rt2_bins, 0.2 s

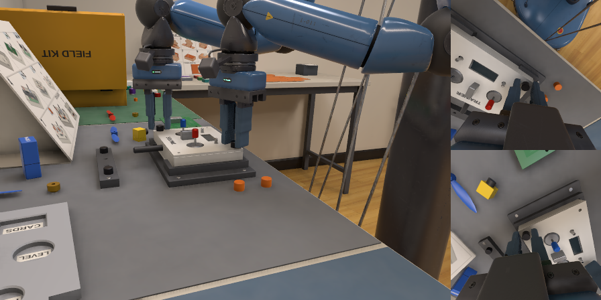R 482 -107 65, -1 0 -100, -99 17 1, 22. L 358 35 63, 0 0 -100, -53 85 0, 23. Base. Camera 543 634 238, -26 -92 -30, -96 26 3

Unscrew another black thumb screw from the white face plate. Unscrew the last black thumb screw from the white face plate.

0 128 128 127 128 128 43 233 128 128 128 128 128 45 235 128 128 128
